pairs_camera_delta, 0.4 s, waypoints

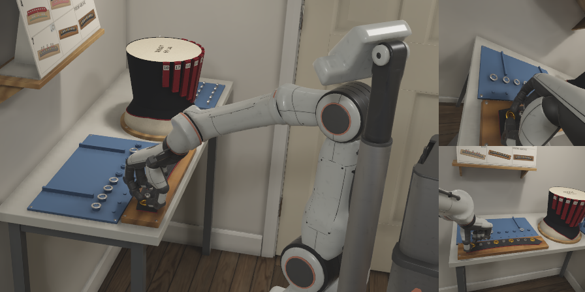R -188 147 1779, -6 89 45, -73 -34 59, 7, tips 25 46 154, 25 84 156, 9 64 88, -14 61 80, -31 59 72. Base. Camera 955, 6 -89 -45

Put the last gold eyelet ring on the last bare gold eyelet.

position x=+0 y=+0 z=+0 grip=+1 thumb thumb_x=+0 thumb_y=-1 thumb_z=+0 index index_x=+0 index_y=+1 index_z=+0 middle middle_x=+0 middle_y=-1 middle_z=+0 ring ring_x=+0 ring_y=+0 ring_z=-1 little little_x=+1 little_y=-1 little_z=+2 | base forward=+0 left=+1 turn_left=+0.0
